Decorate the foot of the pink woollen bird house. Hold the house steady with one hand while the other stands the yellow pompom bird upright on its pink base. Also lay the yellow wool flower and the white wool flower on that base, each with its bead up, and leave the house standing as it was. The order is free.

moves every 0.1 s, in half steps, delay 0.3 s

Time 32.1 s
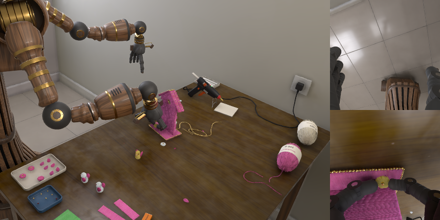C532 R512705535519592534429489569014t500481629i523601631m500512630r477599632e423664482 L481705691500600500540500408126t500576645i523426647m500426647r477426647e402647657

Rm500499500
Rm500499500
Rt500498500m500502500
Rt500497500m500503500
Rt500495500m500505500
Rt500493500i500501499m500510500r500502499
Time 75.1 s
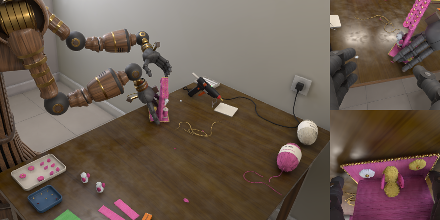C532 R512703559550587503494499600126t500424645i523601631m500577646r477601631e409679524 L512677610543547423416490447090t500554645i523447647m500447647r477447647e403652634

R501500480499494498500
R503500480500492500500m500495502
R503500480498492501500
R503500481498494501500
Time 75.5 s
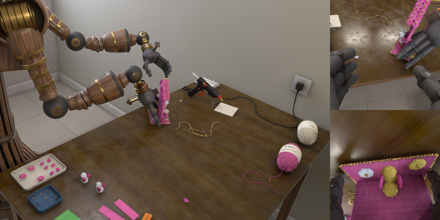C532 R513703556550587506490499599126t500424645i523601631m500574646r477601631e409679518 L512677610543547423416490447090t500554645i523447647m500447647r477447647e403652634

R503500481500494500500
R503500481500492500500
R503500481500492500500m500494502
R503500481500494500500
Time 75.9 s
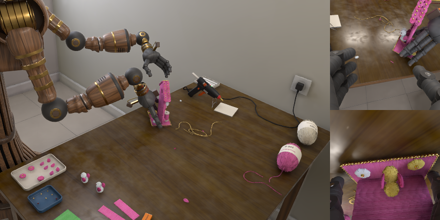C532 R513703552549587508485499599126t500424645i523601631m500575646r477601631e410678512 L512677610543547423416490447090t500554645i523447647m500447647r477447647e403652634

R503500481498494501500m500494502
R505500481497494499500m500494502
R505500481499492498500
R505500481500492500500
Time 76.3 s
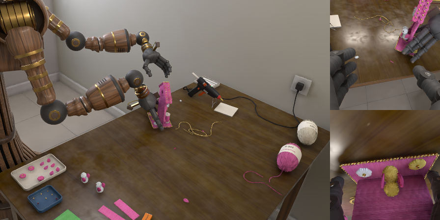C532 R514703548549587511479499598126t500424645i523601631m500574646r477601631e412677505 L512677610543547423416490447090t500554645i523447647m500447647r477447647e403652634

R505500481500494500500
R506500483500494500500m500494503
R506500483498494501500m500494503
R506500483498494501500
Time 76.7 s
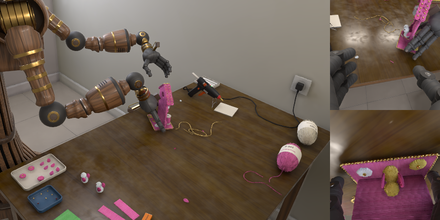C532 R515703544548586514474499597126t500424645i523601631m500574646r477601631e413675499 L512676610543547423416490447090t500554645i523447647m500447647r477447647e403652634

R505500481500492500500m500492503
R505502481500492500500
R507502480499494498500
R508500482497494499500
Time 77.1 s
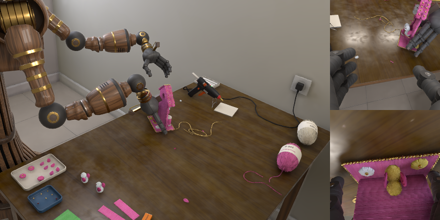C532 R516703541547587516470499595126t500424645i523601631m500575646r477601631e414673494 L512676610543547423416490447090t500554645i523447647m500447647r477447647e403652634

R506500483498492501500m500492502
R508502482500492500500
R508502482500494500500m500492502
R508500482497494499500
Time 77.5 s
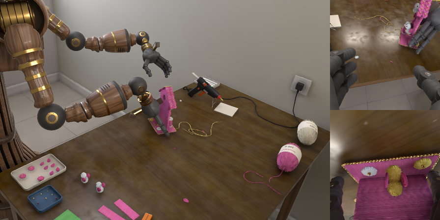C532 R517703537547586518465499594126t500424645i523601631m500575647r477601631e415671488 L512676610543547423416490447090t500554645i523447647m500447647r477447647e403652634

R506500483497494499500
R507502484500494500500m500493503
R507502486500494500500m500494503
R506500487
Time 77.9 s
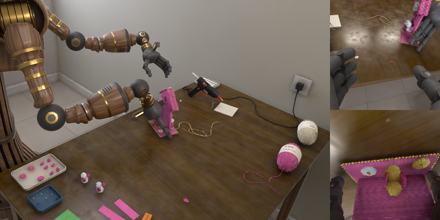C532 R519703534546587521460499592126t500424645i523601631m500573646r477601631e417668484 L512676610543547423416490447090t500554645i523447647m500447647r477447647e403652634

R504500490497496499500
R503502492
R502502495500498500500m500492503
Rm500491503
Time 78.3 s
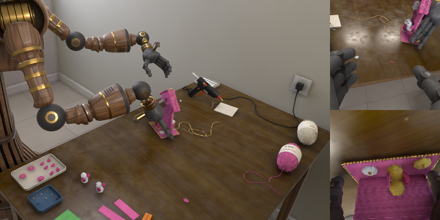C532 R520703531545587523457499590126t500424645i523601630m500575647r477601631e418666481 L512677610543547423416490447090t500554645i523447647m500447647r477447647e403652634

R499500498
R498496501
R499488503
R499480503
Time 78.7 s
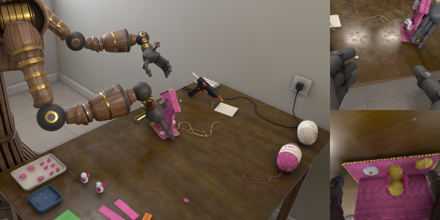C532 R521703530544586524455499589126t500424645i523601630m500575647r477601630e418665479 L512676610543547423416490447090t500554645i523447647m500447647r477447647e403652634

R500472500m500499500
R500470500m500505498
R500480500m500506498
R498492501m500505498
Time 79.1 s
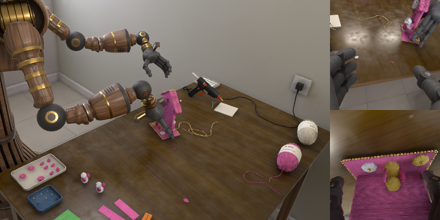C532 R520701530544587523455499589126t500424645i523601630m500568649r477601630e419665479 L512677610543547423416490447090t500554645i523447647m500447647r477447647e404652634

hold
hold
hold
hold
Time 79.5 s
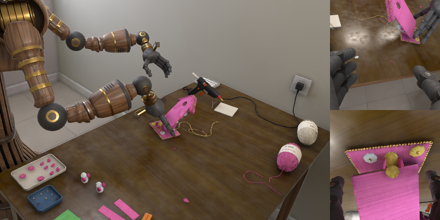C532 R520697530544587523455499589126t500424645i523601630m500573647r477601630e420663478 L512676610543547423416490447090t500554645i523447647m500447647r477447647e404652634

hold
R500490500
R500480500
R501468502
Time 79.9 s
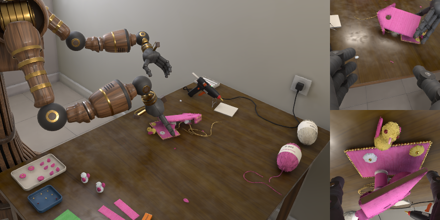C532 R520697530544587523455499589126t500424645i523601630m500574647r477601630e420663478 L512677610543547423416490447090t500554645i523447647m500447647r477447647e403652634

R503462503498500501500
R507458508494502502500
R512462515491504504500
R516472519482508509500
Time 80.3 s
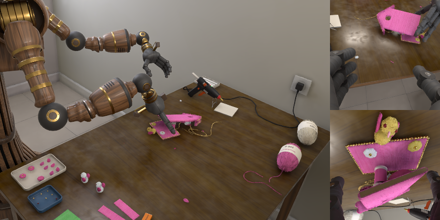C532 R520693530544587523455499589126t500424645i523601630m500574646r477601630e421662477 L512677610543547423416490447090t500554645i523447647m500447647r477447647e403652634

R519484520475512512500
R520490522471514514500
R520492524470514516500
R521494526470516516500
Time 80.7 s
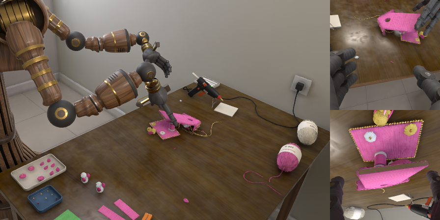C532 R523686533542590515458504590126t500424645i523601630m500574647r477601630e428664486 L512676610543547423416490447090t500554645i523447647m500447647r477447647e403652634

R524498527469516514500
R524498529469514514500
R524498529469514514500
R524498527471514514500
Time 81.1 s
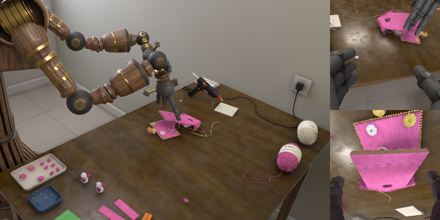C532 R527684537532595492466520592126t500424645i523601630m500574647r477601630e437665512 L512677610543547423416490447090t500554645i523447647m500447647r477447647e403652634

R520498524475512512500
R512498515483506507500
hold
hold
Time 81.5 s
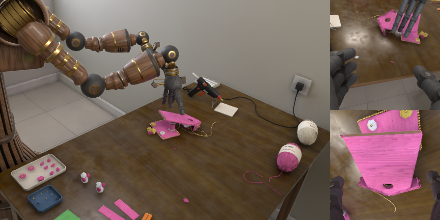C532 R533684543519593468473536589126t500424645i523601630m500574647r477601630e446657533 L512677610543547423416490447090t500554645i523447647m500447647r477447647e403652634

hold
hold
hold
Ri500501499r500501499
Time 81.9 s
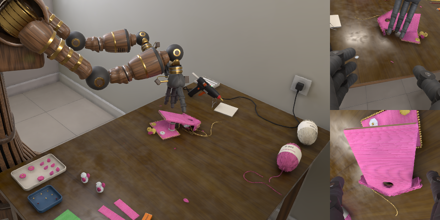C532 R534684544515591460474542587126t500424645i523601630m500574647r477601630e448653538 L512677610543547423416490447090t500554645i523447647m500447647r477447647e404652634

Ri500494504r500494504
Ri500484511r500484511
Ri500477513r500477513
Ri500482509r500482509
